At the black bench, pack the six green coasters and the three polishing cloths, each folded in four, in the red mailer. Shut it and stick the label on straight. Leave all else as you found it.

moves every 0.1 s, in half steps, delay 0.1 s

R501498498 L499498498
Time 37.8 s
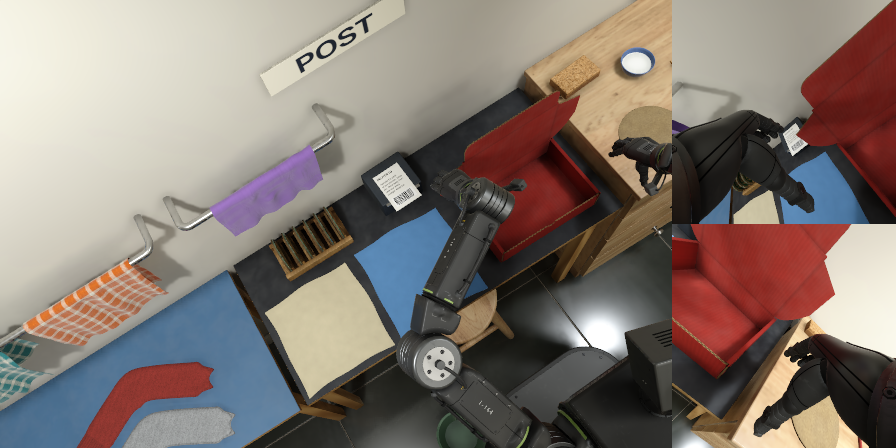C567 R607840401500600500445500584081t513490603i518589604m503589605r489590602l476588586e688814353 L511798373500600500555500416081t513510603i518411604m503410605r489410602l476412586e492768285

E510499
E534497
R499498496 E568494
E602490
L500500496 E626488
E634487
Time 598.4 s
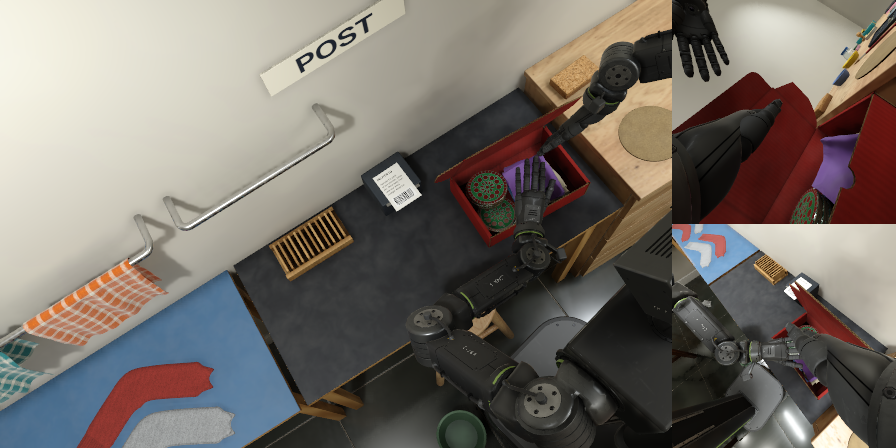C567 R570787383515566426427558537025t547587562i523621581m504628585r485621582l466604571e649718393 L552842390494573568477565428024t546413562i522382585m504371585r485378582l467397572e494798299

R545494539495520506500 L508476499497498497500
R552492547493522505500 L510472501497498497500
R555494550493522505500e559546474 L509470502497496495500
R557492550493524505500e550528469 L507470501497496495500i500501500
R556494548492524506500e539504467 L507470501495496496500i501498497
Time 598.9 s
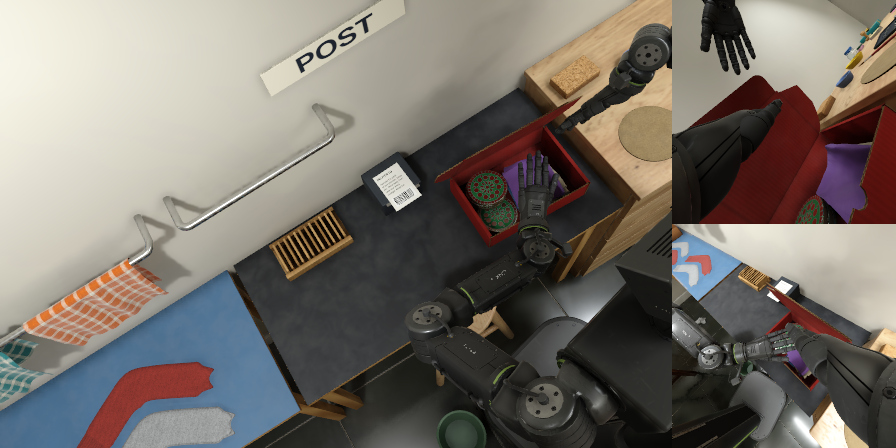C567 R580786393500563422431557545025t547587562i523621581m504628585r485621582l466604571e662728389 L553837390495575566481564425024t546413562i522382585m504371585r485378582l467397572e493796300

R554492547492524506500 L506470500495496496500
R550494546492524506500 L507470498495496496500
R543496545493524505500 L506472500495496496500i500497496
R536498544493524505500 L503474500497496497500e497484513
R527504542490526505500 L503474500497496497500
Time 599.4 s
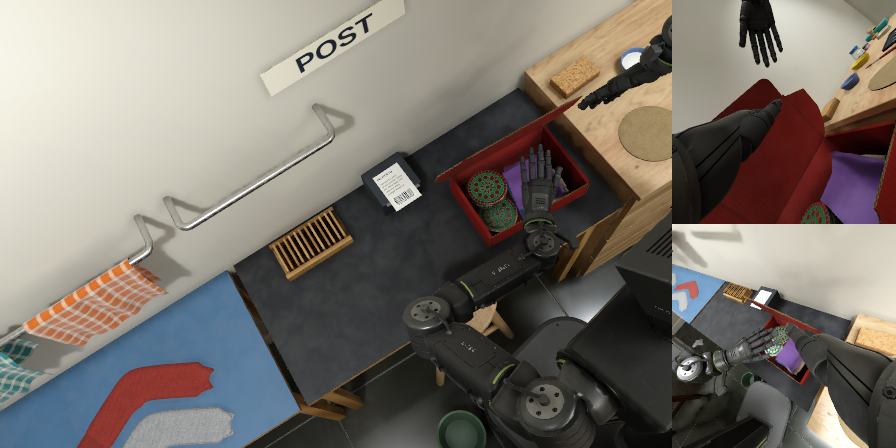C567 R590785404482557420438556554025t547587562i523621581m504628585r485621582l466604571e669727382 L555831391495578563485562423024t546413562i522382585m504371585r485378582l467397572e493793303

R520510541489528506500 L500476500497496497500
R514522542491532508500 L500476500495498496500
R510532540491532508500 L499476502497498497500
R506544542491532508500 L497476500497498497500
R502552544491532508500e504548514 L497476500498496496500
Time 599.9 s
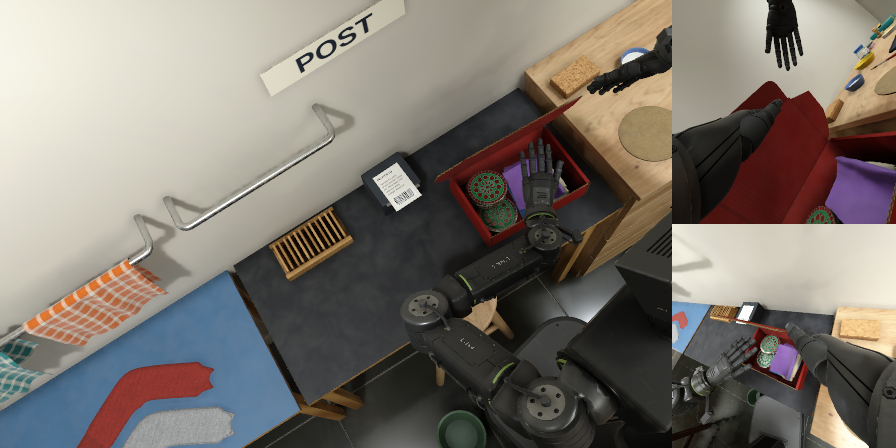C567 R593789414462549422447558562025t547587562i523621581m504628585r485621582l466604571e671728381 L555826391496579561488560421024t546413562i522382585m504371585r485378582l467397572e492790305

R500558545491532508500 L497478503495496496500i500501500
R498560546491532508500 L497480503495496496500i500498497
R498562546491532508500 L497478503
R496562544491534508500 L496478502497498497500
R497558540491532508500 L496480502497498497500
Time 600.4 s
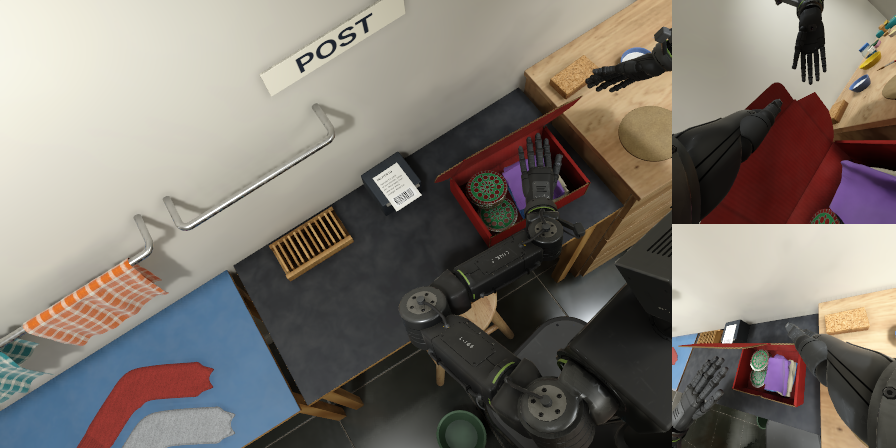C567 R592802425441540430459560569025t547587562i523621581m504628585r485621582l466604571e671739384 L554822392496581558491558419024t546413562i522382585m504371585r485378582l467397572e491788306

R497550534492528506500 L499482502497498497500
R498538527493522505500 L499484502498498496500e499486510
R499526520496516505500 L499486502
R501514511499510502500 L497490503
R500506503 L495492506500498500500
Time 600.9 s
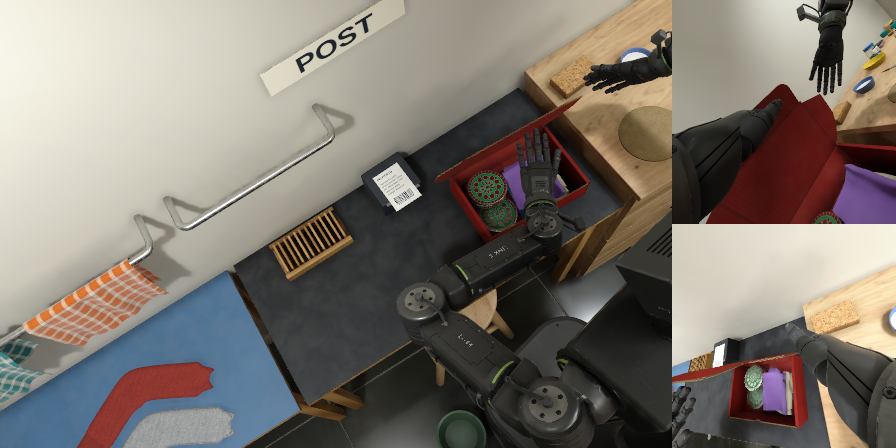C567 R592811432428533439469562572025t547587562i523621581m504628585r485621582l466604571e669747387 L554819393497582557494556418024t546413562i522382585m504371585r485378582l467397572e490785307

L491490511
L488490516
L487490521
L486490522
L486490522
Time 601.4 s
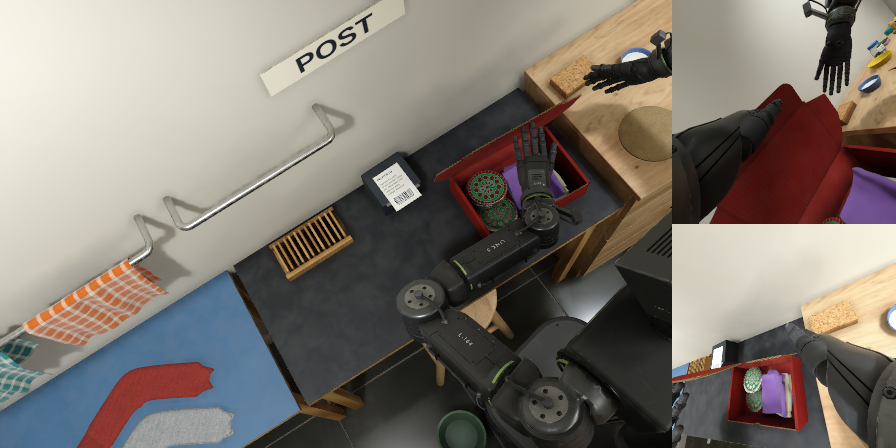C567 R592812433427534440470562572025t547587562i523621581m504628585r485621582l466604571e669748387 L552817397497583556494556417024t546413562i522382585m504371585r485378582l467397572e490784308

L486492522
L486492522
L486494522i500501500
L485494524i500498497e504488511
L483496525e502484513
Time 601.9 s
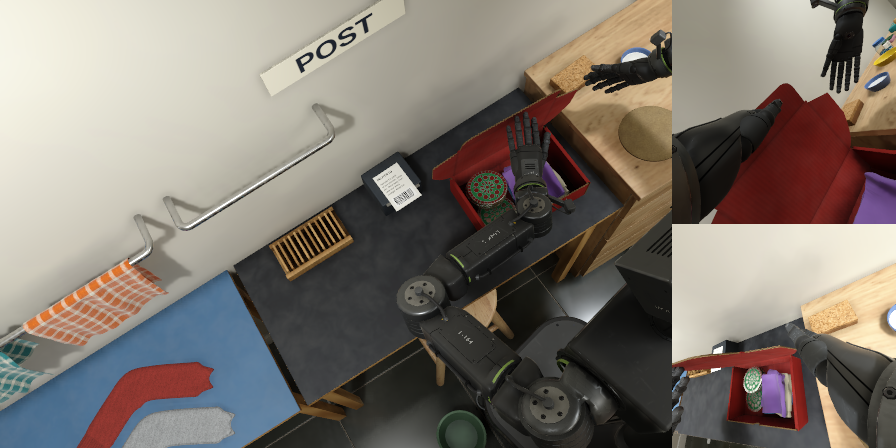C567 R592812433427534440470562572025t547587562i523621581m504628585r485621582l466604571e669747387 L549816403497583556494556417023t546413562i522383586m504371585r485378582l467397572e491782310

L484496528i501496495
L482498530
L482498530
L482498527
L486496519i500501500r499500500
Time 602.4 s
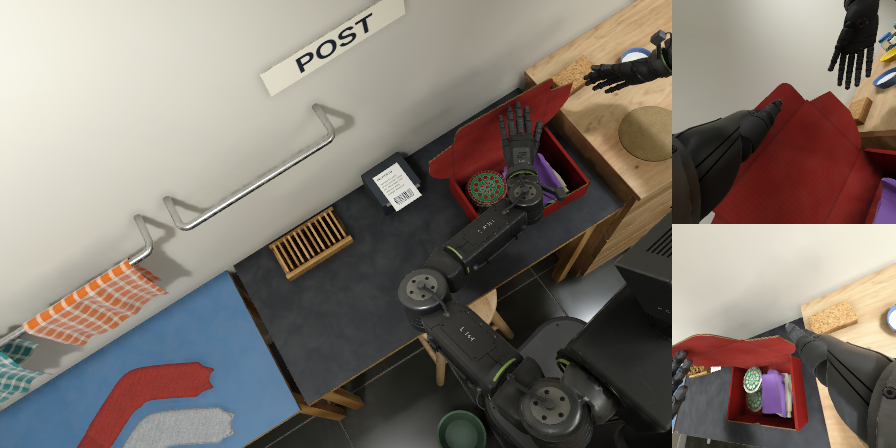C567 R592812433427534440470562572025t547587562i523621581m504628585r485621582l466604571e669747387 L545815409497583556494556417024t546413562i522382584m504371585r486378582l467397572e492779312

L491496513i500498497
L497494503
L502490491
L509484481r499499499
L512480474
